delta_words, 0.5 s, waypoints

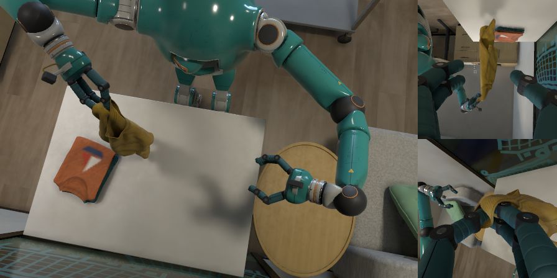R -261 700 235, 53 48 -70, -76 63 -14, 0, tips 0 -6 145, 12 4 148, -12 1 147. L 130 823 73, -81 51 29, -33 1 -94, 60, tips 0 39 145, 12 -38 146, -12 -38 146. Base. Camera 1179, -1 98 21, 100 1 0

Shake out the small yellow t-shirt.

R left 8 down 4 away 21 tipnear 12 ccw 14 tipleft 11 open 1t500530480i500472482m500474484 L right 0 open 1t500500500i500500500m500500500 B500500500
